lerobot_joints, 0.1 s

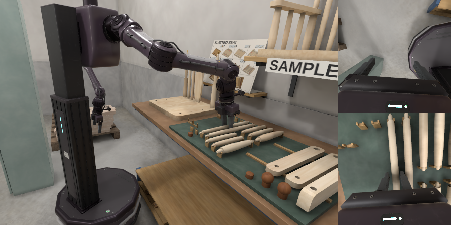R joints -38 63 39 72 -68 -16 74, 302 -681 812, 20 -9 -97, -42 -91 0, 29. L joints 44 43 -124 93 -34 -44 119, 188 268 575, -1 23 -97, -29 -93 -22, 110. Torso joints 741. Base. Camera -567 -951 1162, 77 55 -32, 59 -80 3
{"right_j1.pos": -37.8, "right_j2.pos": 62.9, "right_j3.pos": 39.2, "right_j4.pos": 71.9, "right_j5.pos": -68.1, "right_j6.pos": -16.2, "right_j7.pos": 74.0, "right_grip.pos": 27, "left_j1.pos": 44.2, "left_j2.pos": 42.7, "left_j3.pos": -123.7, "left_j4.pos": 92.9, "left_j5.pos": -33.8, "left_j6.pos": -44.1, "left_j7.pos": 118.9, "left_grip.pos": 100, "t1.pos": 740.6, "forward.pos": 0.0, "left.pos": 0.0, "turn_left.pos": 0.0}

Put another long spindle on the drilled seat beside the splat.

{"right_j1.pos": -37.0, "right_j2.pos": 62.8, "right_j3.pos": 37.6, "right_j4.pos": 71.2, "right_j5.pos": -66.9, "right_j6.pos": -16.0, "right_j7.pos": 73.4, "right_grip.pos": 27, "left_j1.pos": 44.2, "left_j2.pos": 42.7, "left_j3.pos": -123.7, "left_j4.pos": 92.9, "left_j5.pos": -33.8, "left_j6.pos": -44.1, "left_j7.pos": 118.9, "left_grip.pos": 100, "t1.pos": 740.7, "forward.pos": 0.0, "left.pos": 0.1, "turn_left.pos": 0.0}
